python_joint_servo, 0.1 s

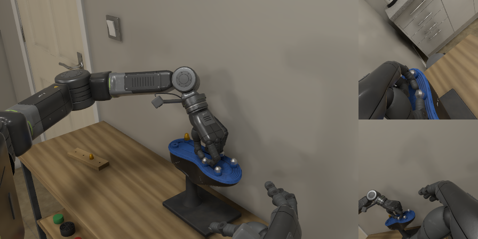R joints 38 38 -15 109 -77 53 -146, 464 -99 355, -21 95 -22, 93 27 25, 96, tips 15 -12 123, 21 106 124, 4 106 125, -13 107 122, -28 104 102. L joints 93 58 -88 80 119 -70 -53, 518 295 206, 0 1 -100, -33 95 1, 8, tips 17 -31 107, 18 -63 107, 7 -45 63, -10 -43 56, -22 -42 51. Torso joints 301. Base. Camera 246 -622 785, 20 88 -43, 97 -24 -6
right.servo_j([0.661, 0.661, -0.254, 1.894, -1.336, 0.923, -2.552])
right.gripper.move(0.096)
right.move_thumb(0.015, -0.012, 0.123)
right.move_index(0.021, 0.106, 0.124)
right.move_middle(0.004, 0.106, 0.125)
right.move_ring(-0.013, 0.107, 0.122)
right.move_little(-0.028, 0.104, 0.102)
left.servo_j([1.627, 1.016, -1.534, 1.401, 2.069, -1.220, -0.930])
left.gripper.move(0.008)
left.move_thumb(0.017, -0.031, 0.107)
left.move_index(0.018, -0.063, 0.107)
left.move_middle(0.007, -0.045, 0.063)
left.move_ring(-0.010, -0.043, 0.056)
left.move_little(-0.022, -0.042, 0.051)
torso.move(0.301)
base.move(0.000, 0.000, 0.000)

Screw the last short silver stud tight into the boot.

right.servo_j([0.661, 0.661, -0.254, 1.892, -1.335, 0.924, -2.553])
left.servo_j([1.687, 1.119, -1.615, 1.627, 1.817, -0.987, -0.357])
left.gripper.move(0.010)
left.move_thumb(0.017, -0.030, 0.106)
left.move_index(0.018, -0.064, 0.107)
left.move_middle(0.007, -0.044, 0.067)
left.move_ring(-0.010, -0.042, 0.058)
left.move_little(-0.021, -0.041, 0.051)
